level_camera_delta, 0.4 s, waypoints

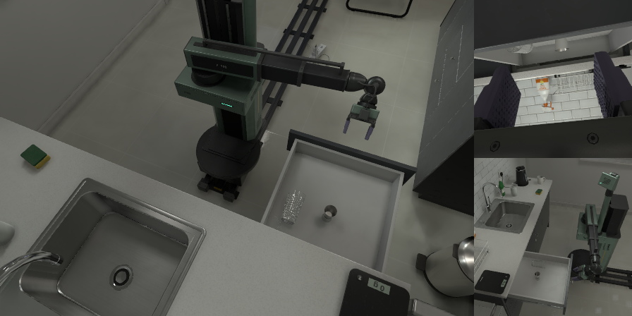R 396 945 649, -30 67 -68, 91 0 -41, 72. Camera 1872, -6 86 51, 100 7 0

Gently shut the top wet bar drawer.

R500596500500500500500
